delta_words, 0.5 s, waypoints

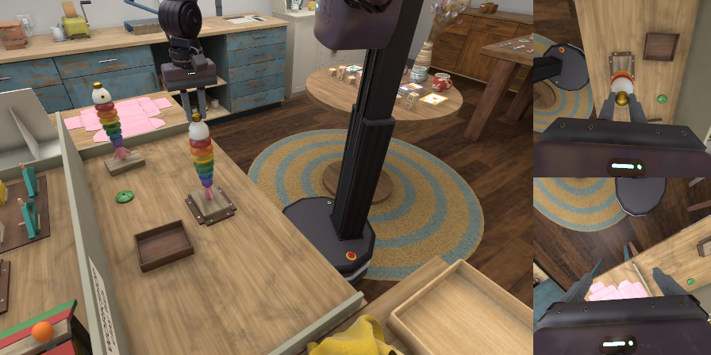R -172 177 1224, -1 100 0, 12 1 -99, 110. L -171 320 661, 0 100 0, -91 0 -42, 24. Camera 626, 0 61 79, 100 0 0

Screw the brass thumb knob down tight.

R right 0 tipaway 0 L right 0 cw 58 close 10
